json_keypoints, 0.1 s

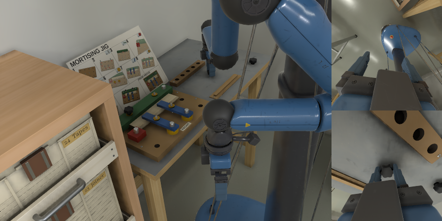R 119 -571 820, 0 0 -100, 19 -98 0, 36. L 139 216 925, 0 0 -100, 0 -100 0, 94. Base. Camera 180 807 1596, 11 -81 -58, -99 -6 -11
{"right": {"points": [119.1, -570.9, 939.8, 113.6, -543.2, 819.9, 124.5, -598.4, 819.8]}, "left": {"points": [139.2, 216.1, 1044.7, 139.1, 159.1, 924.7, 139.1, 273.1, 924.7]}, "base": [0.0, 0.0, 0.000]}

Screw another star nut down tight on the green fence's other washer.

{"right": {"points": [119.1, -570.8, 941.6, 114.5, -547.5, 821.6, 123.7, -594.1, 821.6]}, "left": {"points": [139.3, 216.2, 1044.6, 139.3, 159.3, 924.6, 139.3, 273.3, 924.7]}, "base": [0.0, 0.2, 0.000]}
